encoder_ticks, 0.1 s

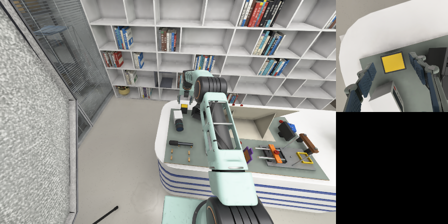R joints -6 69 5 49 -8 48 13, 769 93 122, 26 0 -97, -1 -100 0, 75. Torso joints 384. Base. Camera 0 144 787, 69 7 -72, 11 -99 0
1978,2828,2099,2605,1952,2594,2193,75,384,0,0,2048

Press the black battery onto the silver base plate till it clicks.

1977,2834,2097,2607,1952,2587,2199,75,384,0,0,2048
